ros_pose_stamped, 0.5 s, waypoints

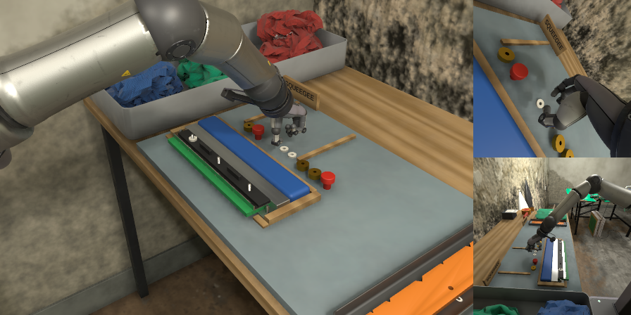R 626 -103 42, -1 0 -100, 97 26 -1, 13, tips 14 21 91, 14 57 92, 5 36 62, -8 34 55. Base. Camera 85 -756 582, 44 69 -57, 83 -55 -3
pose: {position: {x: 0.6257, y: -0.1028, z: 0.0421}, orientation: {x: -0.608, y: -0.794, z: 0.003, w: 0.001}}
gripper: {position: 0.0125}
thumb: {thumb_x: 0.0138, thumb_y: 0.0214, thumb_z: 0.0907}
index: {index_x: 0.0142, index_y: 0.0568, index_z: 0.0921}
middle: {middle_x: 0.0054, middle_y: 0.0362, middle_z: 0.0622}
ring: {ring_x: -0.0082, ring_y: 0.0340, ring_z: 0.0552}
base: {forward: 0.0000, left: 0.0000, turn_left: 0.000}

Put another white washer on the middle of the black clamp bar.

pose: {position: {x: 0.6251, y: -0.1028, z: 0.0165}, orientation: {x: -0.607, y: -0.794, z: 0.000, w: -0.001}}
gripper: {position: 0.0115}
thumb: {thumb_x: 0.0143, thumb_y: 0.0234, thumb_z: 0.0907}
index: {index_x: 0.0145, index_y: 0.0543, index_z: 0.0921}
middle: {middle_x: 0.0054, middle_y: 0.0368, middle_z: 0.0617}
ring: {ring_x: -0.0082, ring_y: 0.0341, ring_z: 0.0550}
base: {forward: -0.0001, left: 0.0001, turn_left: 0.000}
